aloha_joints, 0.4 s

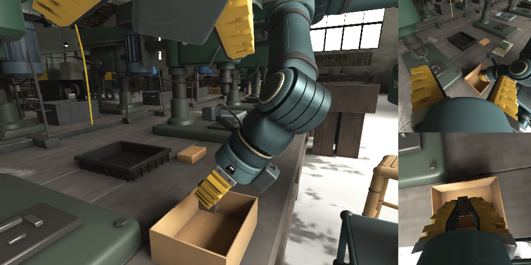R joints -20 98 35 81 56 -68 121, 486 258 101, 60 0 -80, 0 -100 0, 14. L joints 51 30 -4 112 68 62 16, 456 422 328, 67 -61 -41, -72 -68 -17, 87. Torso joints 84. Camera 339 575 292, 46 -86 -24, -88 -47 -2
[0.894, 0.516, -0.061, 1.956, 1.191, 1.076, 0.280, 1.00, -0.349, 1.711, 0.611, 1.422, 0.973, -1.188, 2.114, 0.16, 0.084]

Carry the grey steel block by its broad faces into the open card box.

[0.894, 0.517, -0.061, 1.955, 1.191, 1.076, 0.280, 1.00, -0.351, 1.744, 0.597, 1.390, 0.953, -1.171, 2.123, 0.12, 0.084]
